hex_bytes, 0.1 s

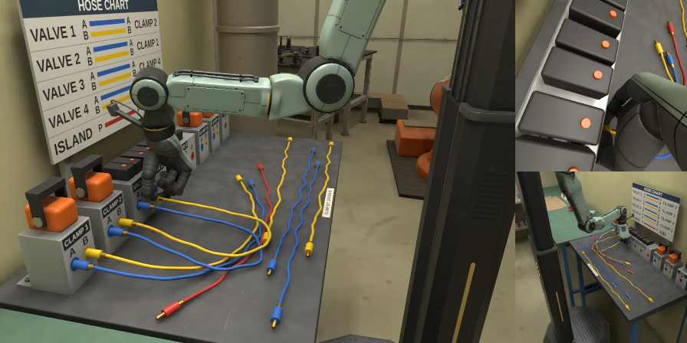R -232 417 814, -28 89 -35, 45 44 77, 0, tips 17 45 127, 24 71 131, 8 54 76, -14 52 67. Base. Camera 462, 0 39 92, 100 0 0

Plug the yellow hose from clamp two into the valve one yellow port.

800800800800800800FFF800800800800800800800800800800800800800800800
